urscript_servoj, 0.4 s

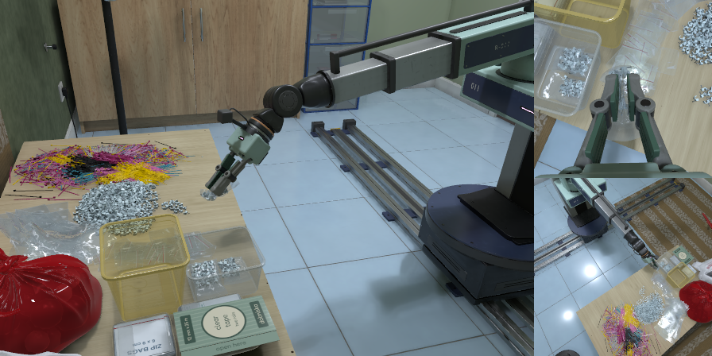R joints -7 80 147 121 19 -35 154, 916 152 141, 69 27 -67, 37 -93 0, 9. Torso joints 334. Camera 1029 968 598, -23 -85 -47, -97 25 2
servoj([-0.1255, 1.3925, 0.147, 0.121, 0.3355, -0.6036, 2.6863])
rq_move(232)
set_torso([0.334])

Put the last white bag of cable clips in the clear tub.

servoj([-0.2468, 1.3813, 0.161, 0.136, 0.2933, -0.5827, 2.7428])
rq_move(231)
